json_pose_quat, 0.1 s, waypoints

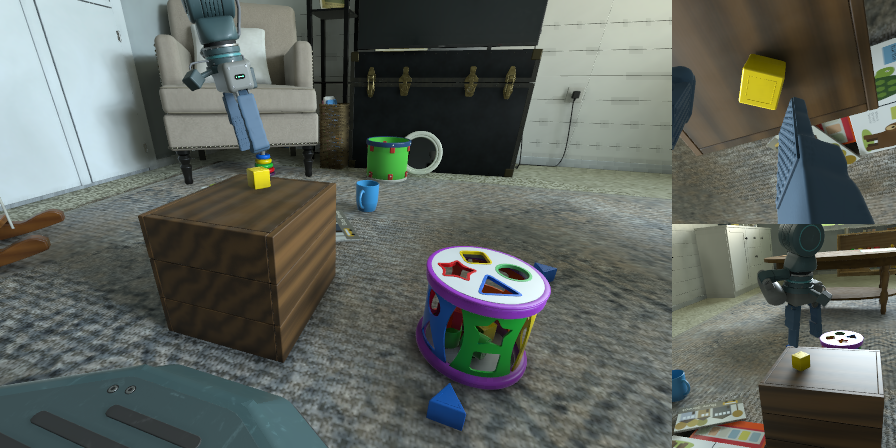R 627 192 338, 14 -10 -98, 61 80 1, 60. Camera 70 -179 443, 87 28 -40, 31 -95 1
{"arm": {"position": [0.627, 0.192, 0.338], "rotation": [0.084, 0.319, 0.944, -0.024], "gripper": 0.060}}

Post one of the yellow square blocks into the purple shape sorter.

{"arm": {"position": [0.627, 0.192, 0.330]}}
